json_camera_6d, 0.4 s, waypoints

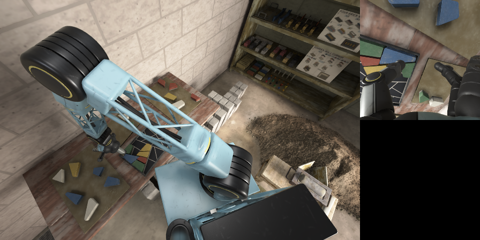R -415 202 947, -11 50 86, -95 -30 5, 74, tips 0 -50 176, 30 122 160, 0 48 178, -30 124 157. Base. Camera 1025, 0 -52 -85
{"arm": {"position": [-0.415, 0.202, 0.947], "rotation": [-0.285, 0.813, -0.508, -0.952, -0.300, 0.054], "gripper": 0.074, "thumb": [0.000, -0.050, 0.176], "index": [0.030, 0.122, 0.160], "middle": [0.000, 0.048, 0.178], "ring": [-0.030, 0.124, 0.157]}, "base": [0.000, 0.000, 0.000]}

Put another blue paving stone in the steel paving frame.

{"arm": {"position": [-0.531, 0.302, 0.911], "rotation": [-0.101, 0.853, -0.513, -0.995, -0.097, 0.035], "gripper": 0.075, "thumb": [0.000, -0.051, 0.176], "index": [0.030, 0.126, 0.156], "middle": [0.000, 0.048, 0.178], "ring": [-0.030, 0.124, 0.157]}, "base": [0.000, 0.000, 0.000]}
